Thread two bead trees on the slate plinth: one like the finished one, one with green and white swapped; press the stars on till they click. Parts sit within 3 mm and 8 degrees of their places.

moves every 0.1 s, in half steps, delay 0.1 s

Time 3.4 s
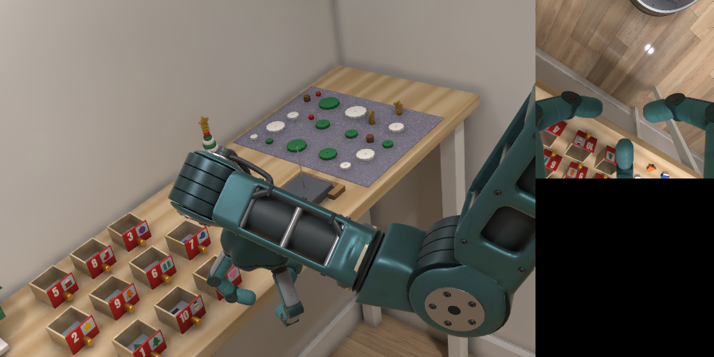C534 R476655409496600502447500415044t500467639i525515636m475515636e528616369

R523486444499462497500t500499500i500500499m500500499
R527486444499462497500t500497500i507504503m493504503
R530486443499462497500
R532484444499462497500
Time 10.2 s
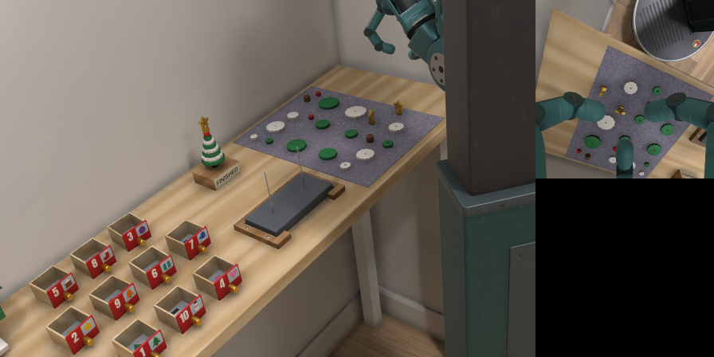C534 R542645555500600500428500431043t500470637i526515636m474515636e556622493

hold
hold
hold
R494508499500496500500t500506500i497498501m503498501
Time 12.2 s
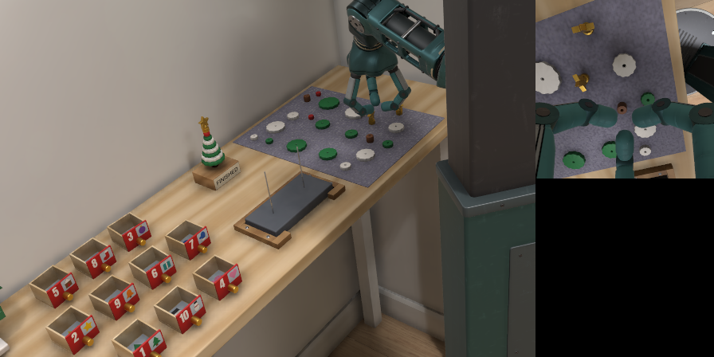C534 R524671548501600500509500400018t500482636i515509636m485509636e565622478

R481536494502466501500
R487532495502474501500
R493526496499484502500
R497514498499492502500
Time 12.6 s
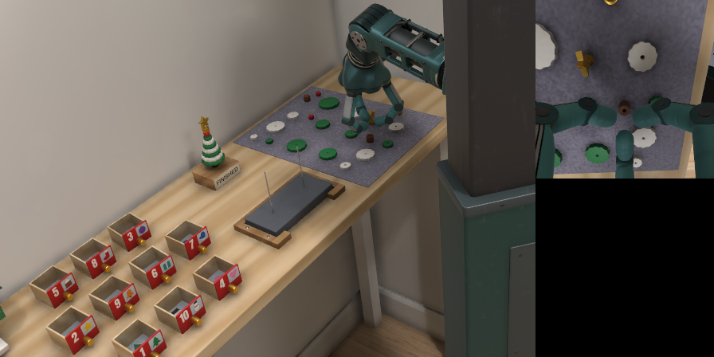C534 R520678546500600500530500405019t500482636i515509636m485509636e566622477

hold
R500502500
hold
R500502500
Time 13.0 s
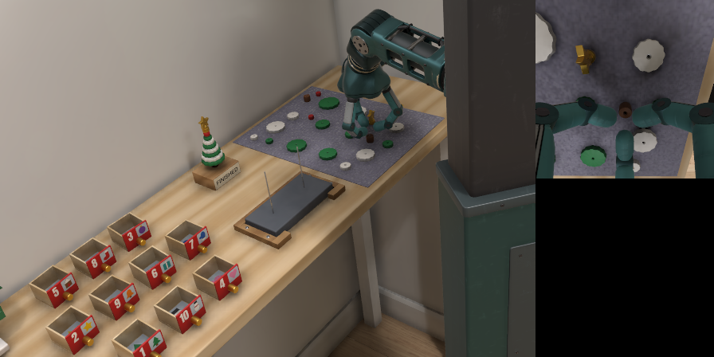C534 R520679546500600500533500405019t500482636i515509636m485509636e566622477

R500514500
R501526498
R503528499
R502522501
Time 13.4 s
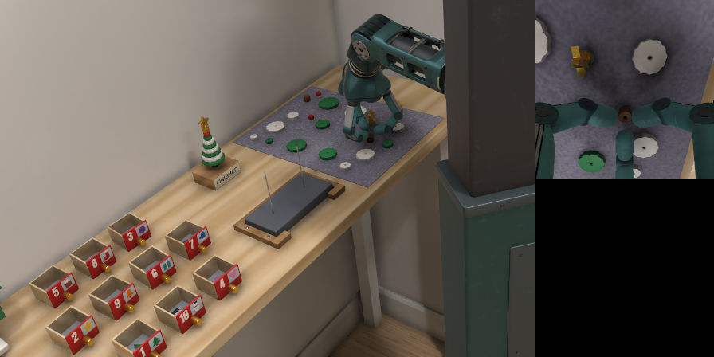C534 R520682546500600500532500405019t500482636i515509636m485509636e566622477

R500514500
hold
R500502500
hold
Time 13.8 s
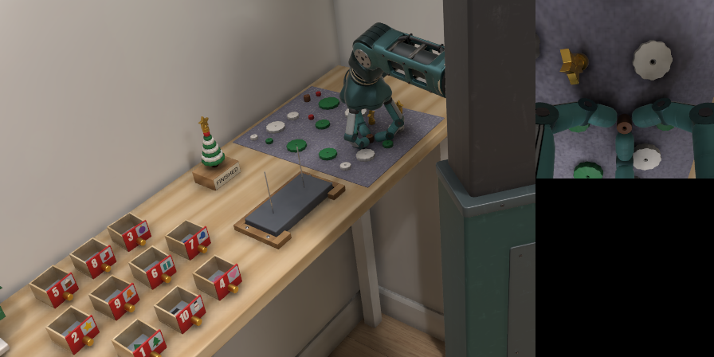C534 R520686546500600500532500405019t500482636i515509636m485509636e566622477

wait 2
Rt500505500i496498500m504498500
hold
Rt500505500i496498500m504498500
Rt500502500i496497500
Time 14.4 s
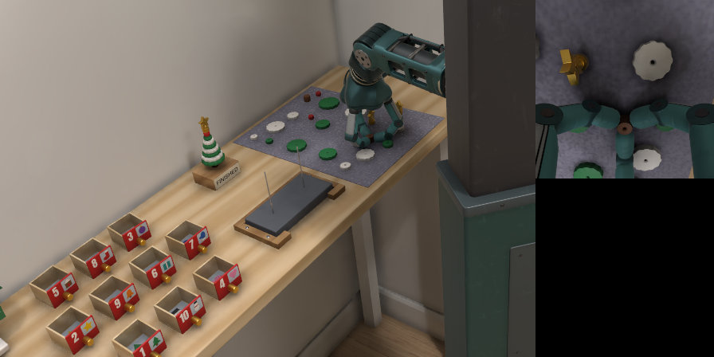C534 R520685546500600500532500405012t500486637i513507637m487507637e566622477

Rt500501499i498499498m502499498
Rt500502498i496498497m504498497
R498492499i497499497
R498476496t500501498i498499498m502499498
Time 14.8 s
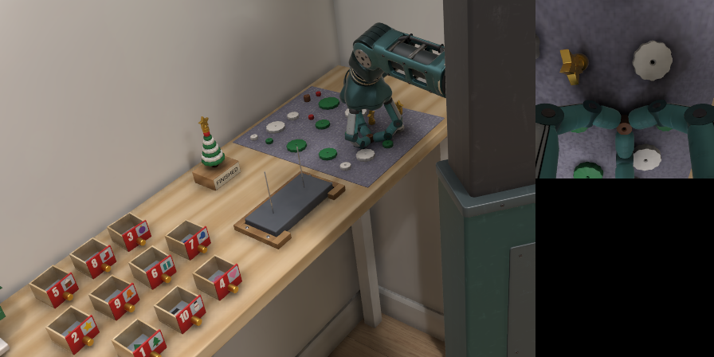C534 R520685546500600500532500405011t500486636i512507636m488507636e566622477

R487458486500498500500t500501499
R474442469500496500500
R459434451500492500500
R448438438500490500500
